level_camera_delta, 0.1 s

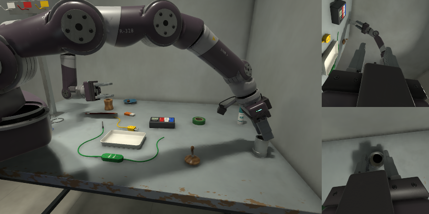R 339 251 494, 51 86 -4, -9 0 -100, 35. L -241 172 777, 96 -12 -24, -8 -98 15, 44. Base. Camera 330, 0 31 95, 100 0 0

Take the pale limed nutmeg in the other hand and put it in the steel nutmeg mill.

R499484500500500500500 L500500500500500500500 B500500500
